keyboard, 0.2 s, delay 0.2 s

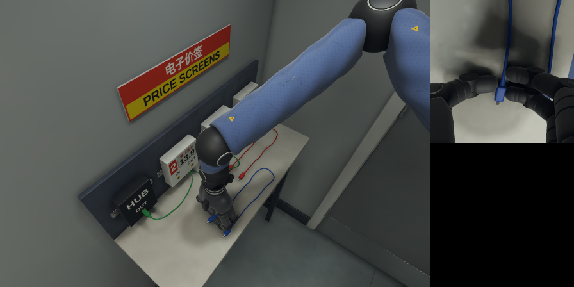R 2 775 364, 2 100 -2, 74 -2 -67, 9, tips 0 -18 158, 15 14 160, -15 15 160. Camera 1597, 0 75 67, 100 0 0

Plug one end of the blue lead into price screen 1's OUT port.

> index 0 -1 0
